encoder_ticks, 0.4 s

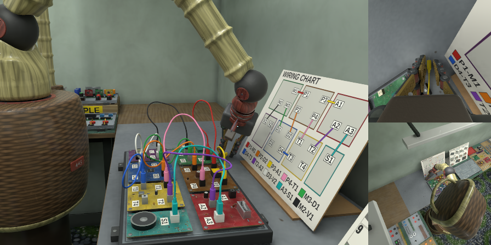R joints -6 38 43 63 41 56 -106, 610 212 826, -23 52 -82, 95 -4 -30, 19. Torso joints 260. Base. Camera 711 -701 1160, -25 93 -26, 96 26 1
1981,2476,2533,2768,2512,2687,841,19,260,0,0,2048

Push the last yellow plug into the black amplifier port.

1980,2478,2534,2768,2509,2687,845,7,260,0,0,2048
